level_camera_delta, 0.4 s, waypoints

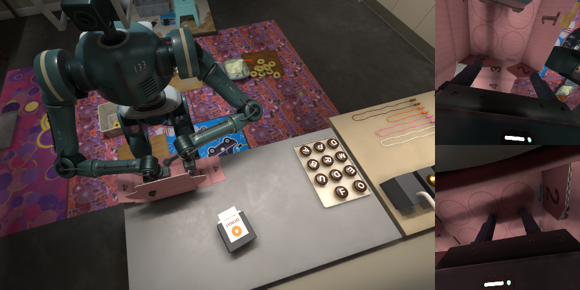R -273 932 310, 0 100 0, -96 0 -26, 53. L -139 867 376, -2 100 9, -24 -9 97, 105. Base. Camera 946, -2 88 48, 100 2 0

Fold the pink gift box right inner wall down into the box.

R499513501501500501501 L504513489502499500469 B500500500
